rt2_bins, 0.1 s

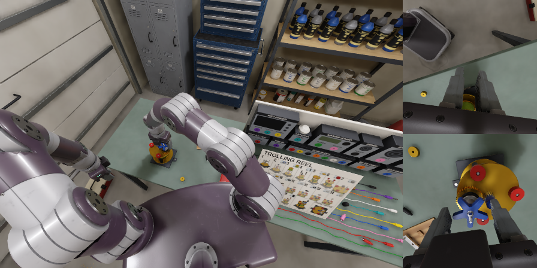R 442 100 174, 0 0 -100, 47 88 1, 66. L 305 341 240, 0 0 -100, 87 50 0, 22. Base. Camera 11 -13 902, 53 -12 -84, -22 -98 0

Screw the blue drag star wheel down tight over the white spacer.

0 128 128 128 127 128 172 77 128 128 128 128 128 128 196 128 128 128
